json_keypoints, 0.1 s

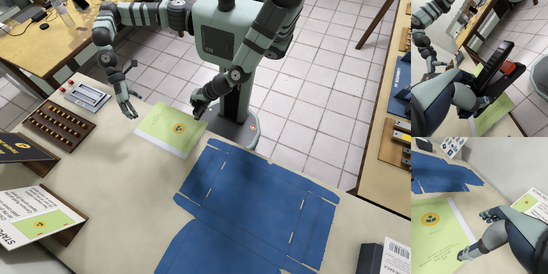R 477 -192 942, -15 35 -93, 88 47 3, 81, tips 13 -10 103, 17 88 105, 4 90 105, -10 90 102. L 345 40 934, 0 0 -100, 0 100 0, 19, tips 13 -23 104, 18 -55 105, 3 -55 105, -10 -54 102. Base. Camera 773 344 1606, -39 -28 -87, -49 87 -6
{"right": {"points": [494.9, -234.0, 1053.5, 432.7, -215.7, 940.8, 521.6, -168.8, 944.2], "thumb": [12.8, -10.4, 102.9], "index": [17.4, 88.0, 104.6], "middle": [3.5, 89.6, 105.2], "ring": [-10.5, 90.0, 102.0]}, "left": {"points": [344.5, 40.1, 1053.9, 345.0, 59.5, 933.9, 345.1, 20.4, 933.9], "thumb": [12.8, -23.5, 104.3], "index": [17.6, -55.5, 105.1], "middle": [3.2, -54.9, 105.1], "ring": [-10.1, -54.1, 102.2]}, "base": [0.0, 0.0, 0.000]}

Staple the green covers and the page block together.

{"right": {"points": [497.7, -220.1, 1055.6, 437.8, -218.1, 940.0, 519.7, -159.7, 942.5], "thumb": [13.0, -9.8, 103.3], "index": [17.4, 89.9, 103.6], "middle": [3.4, 90.1, 105.2], "ring": [-10.5, 90.5, 102.7]}, "left": {"points": [343.6, 40.2, 1055.4, 344.0, 51.9, 935.3, 344.1, 27.9, 935.4], "thumb": [14.1, -51.5, 92.2], "index": [17.0, -39.0, 99.1], "middle": [4.2, -45.9, 101.1], "ring": [-10.3, -49.4, 100.8]}, "base": [0.1, -0.2, 0.000]}
